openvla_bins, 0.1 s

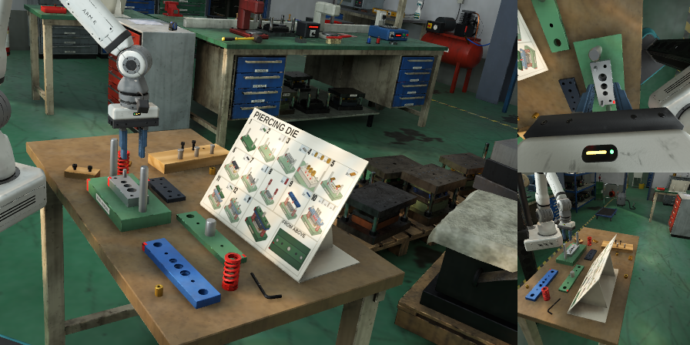R -309 -48 1344, -11 92 37, -86 10 -50, 34. Base. Camera 652, 11 -92 -37

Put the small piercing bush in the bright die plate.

136 131 112 127 136 131 75 128 128 128
